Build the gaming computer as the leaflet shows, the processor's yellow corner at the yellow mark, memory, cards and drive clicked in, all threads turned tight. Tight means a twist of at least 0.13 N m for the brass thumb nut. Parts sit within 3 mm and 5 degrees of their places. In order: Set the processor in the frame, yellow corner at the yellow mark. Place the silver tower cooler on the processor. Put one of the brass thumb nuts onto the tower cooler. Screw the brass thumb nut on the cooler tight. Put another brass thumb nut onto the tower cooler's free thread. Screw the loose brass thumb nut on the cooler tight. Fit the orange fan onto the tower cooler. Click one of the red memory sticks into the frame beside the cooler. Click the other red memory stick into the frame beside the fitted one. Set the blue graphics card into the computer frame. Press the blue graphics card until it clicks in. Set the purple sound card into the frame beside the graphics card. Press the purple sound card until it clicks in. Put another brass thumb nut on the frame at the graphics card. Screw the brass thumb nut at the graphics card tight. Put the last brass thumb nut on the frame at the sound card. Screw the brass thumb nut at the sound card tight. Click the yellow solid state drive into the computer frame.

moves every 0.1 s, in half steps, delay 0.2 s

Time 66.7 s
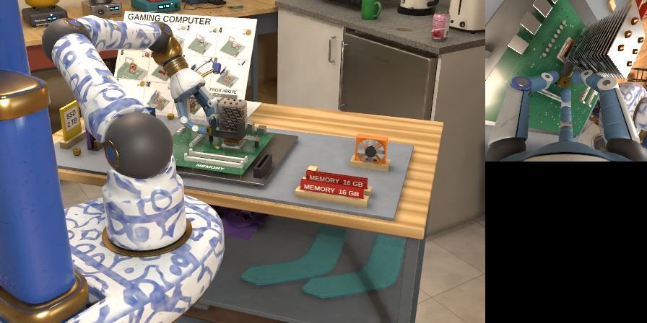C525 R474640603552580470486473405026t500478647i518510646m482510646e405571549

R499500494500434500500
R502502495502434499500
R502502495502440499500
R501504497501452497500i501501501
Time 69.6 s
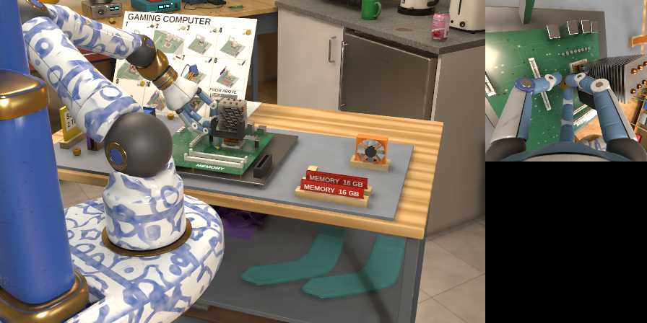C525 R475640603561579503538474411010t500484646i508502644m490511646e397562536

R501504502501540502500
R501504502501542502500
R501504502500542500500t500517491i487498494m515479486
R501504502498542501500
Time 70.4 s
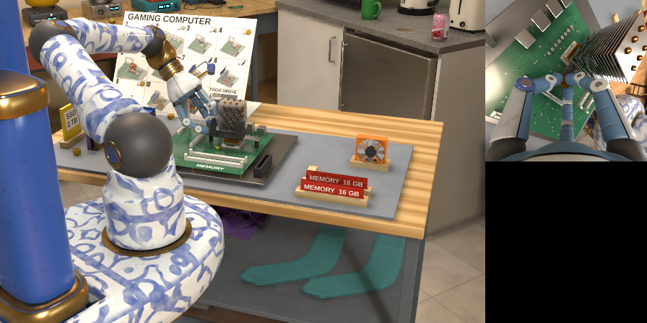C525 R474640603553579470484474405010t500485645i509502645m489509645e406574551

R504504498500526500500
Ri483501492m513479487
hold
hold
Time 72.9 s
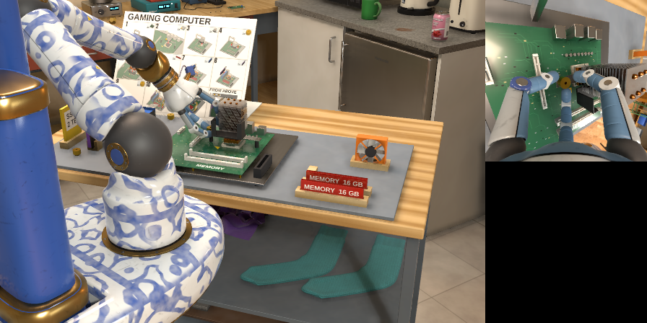C525 R474640603558579518559474423027t500478646i519511646m482511646e399553531

hold
hold
R503498501t500501500i499499500
R504500503498502501500t500505500i496498500m503498500
hold
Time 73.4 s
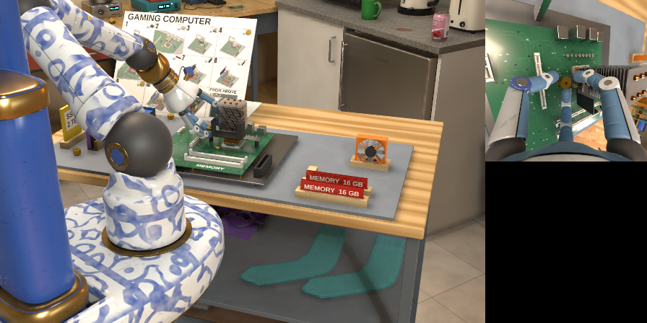C525 R474640603558579518559474424027t500478646i519511646m482511646e399553531

R500500500t500505500i496498500m503498500
Rt500502500i496498500m499500500
Rt500499500i496498500
R502502499i496497500
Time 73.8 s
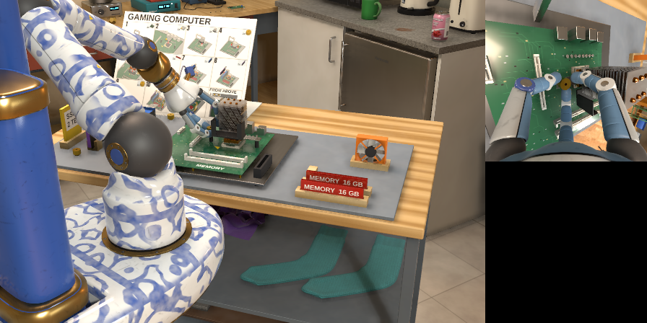C525 R475640603558580517559474423020t500483647i515508647m484510647e400554531

Ri496497500
Rt500503499i497498499m502499499
Rt500508497i492496495m508496497
Rt500513494i486493491m514492493
Rt500516492i481490487m518490490
R499500498i481489487m518489489
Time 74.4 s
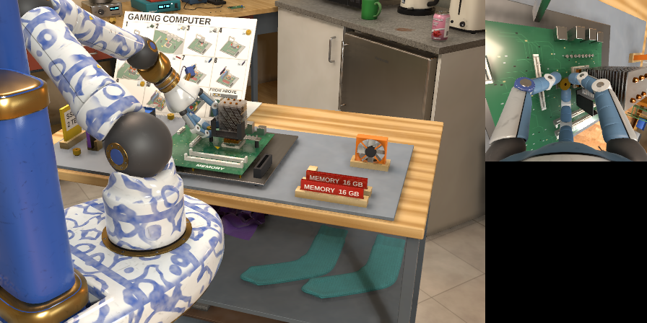C525 R475641603558580517559474423015t500484646i510506646m485509646e400554531

Ri482490488
R499502498500504500500i484492491
R500504500500516500500t500514493i488495494m515490491
R501502502500530500500
R501502502500538500500
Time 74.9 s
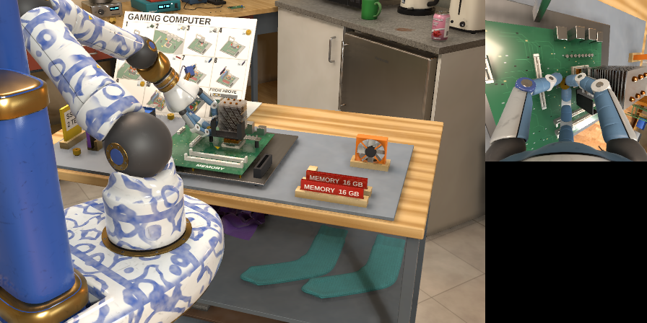C525 R475640603559579516557474422011t500484646i508503644m487509645e399555532

R501502502500540500500m513488491
R503502501500540500500
R504502503500542500500i486497493m511486492
R504502503500542500500t500515492i484497492m511485491
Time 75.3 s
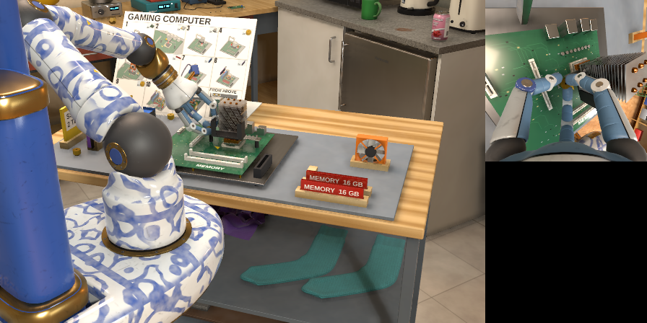C525 R474640603561579502538474411011t500485646i509502644m488510645e398562536

R504502500500540500500m511484490
R503504501500540500500i485499493m511482489
R501504502500542500500
R500504500500542500500i487502494m512480488
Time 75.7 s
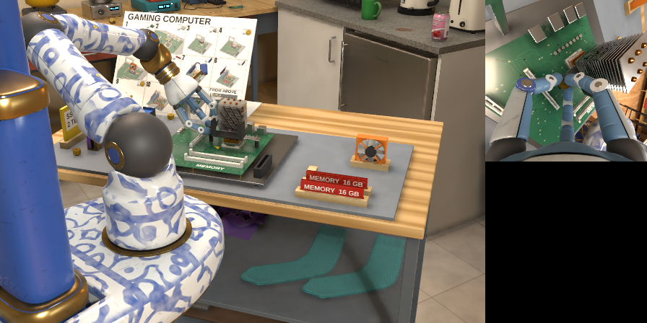C525 R475640603559579483508473404010t500485646i507500643m488511645e402571546

R500504500501542502500
R501504502501540502500i485504494m511479488
R502504499500538500500
R504504498500526500500i482505493
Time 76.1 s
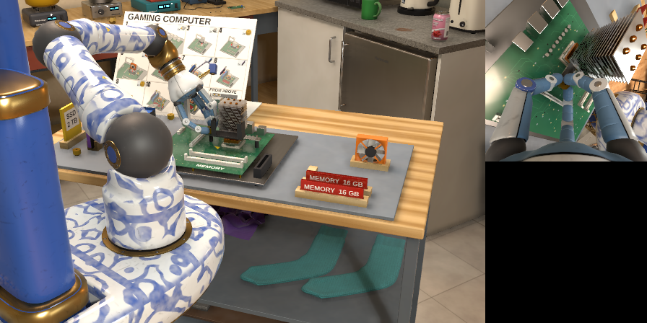C525 R475640603553579469483474405010t500485645i509500644m488510645e407575552

hold
Ri481506492m511481489
hold
Rt500510495i487502494m511488492
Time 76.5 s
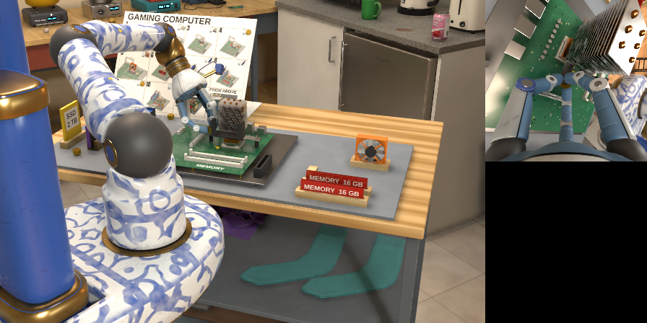C525 R475640604546579460467474409010t500486645i510499644m487509644e412577556

R498500496t500504499i495501499m503495498
R499494498499502503500t500499500i501500500m499500500
R499494498t500499500i501501500m499500500
Rt500499499i502502500m498501500
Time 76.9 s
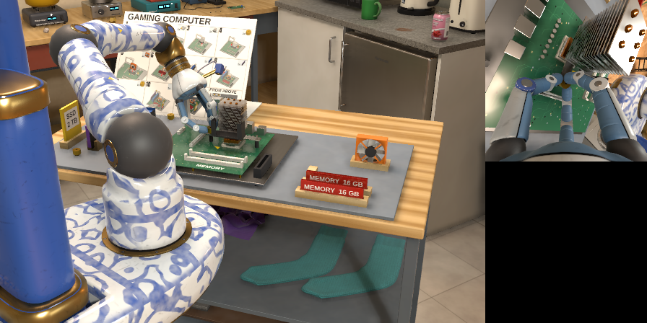C525 R474640604546579460467473410012t500484646i510499645m487509645e412577556

Rt500499499i502502500m498501500
Rt500498499i503502500m497502500
Rm499501500
R496492502m501499500
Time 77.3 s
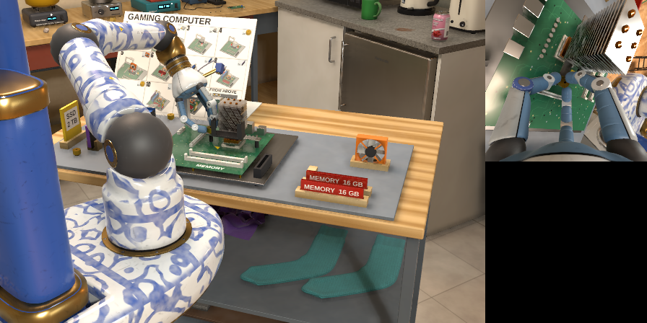C525 R474640603545579459466473410017t500482645i512501644m484510645e412577556

R488472511t500499501i505505501m500500501
R482454514t500499501i505507502m498500501
R489442508t500498501i504507502
R496446502
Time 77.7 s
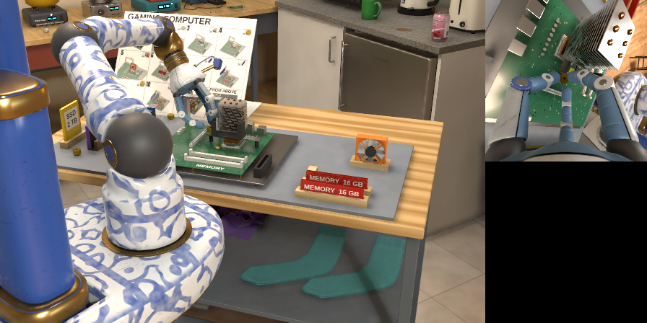C525 R472634605545579459466473410022t500480646i516506645m484510646e413575556

R500468500i502503501m498501501
hold
Ri501501500
R500500500
